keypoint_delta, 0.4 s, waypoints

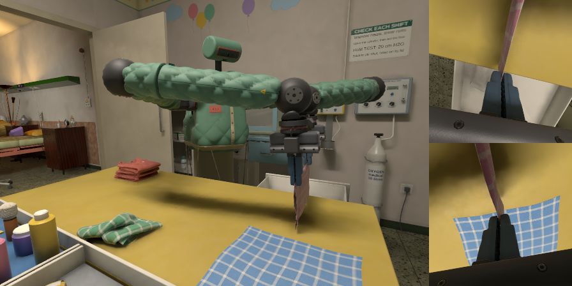R 202 183 528, 6 100 -4, 87 -8 -49, 2. L 313 183 720, 6 100 -4, -86 7 50, 2. Base. Camera 1143, 0 16 99, 100 2 0

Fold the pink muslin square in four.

R453516527539498477545486474 L453516526539497478545486475
